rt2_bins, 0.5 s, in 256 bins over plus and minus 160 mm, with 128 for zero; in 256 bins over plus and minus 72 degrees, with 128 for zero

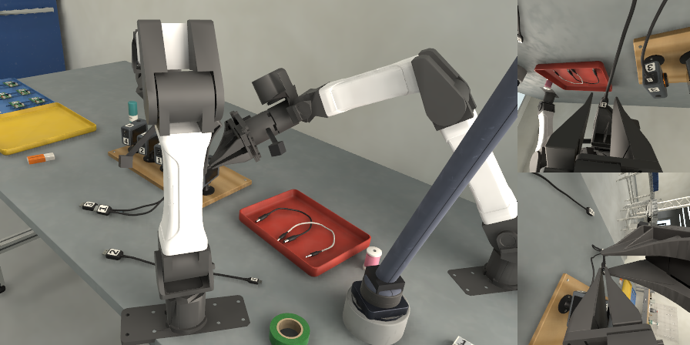R 323 215 136, -7 90 -43, -3 43 90, 5. L 319 248 132, 3 -64 -77, 100 6 0, 32. Camera -471 347 563, 84 -24 -48, -23 -97 7

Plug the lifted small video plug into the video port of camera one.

0 128 128 128 128 128 128 255 129 126 128 129 126 132 187
